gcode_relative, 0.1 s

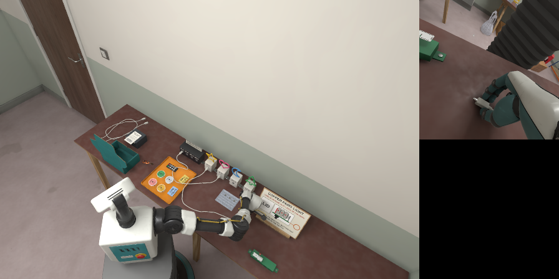R 131 -582 15, -6 -3 -100, -49 87 0, 16, tips 15 31 125, 24 62 125, 6 64 125, -10 40 66, -21 39 59. Base. Camera -482 -241 1617, 64 -11 -76, -12 -99 4

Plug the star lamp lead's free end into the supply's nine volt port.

G91 G1 X0.0 Y0.0 Z0.0 A0.0 B0.0 C0.0 S7.2
M100 (index) 0.0 -1.0 0.1
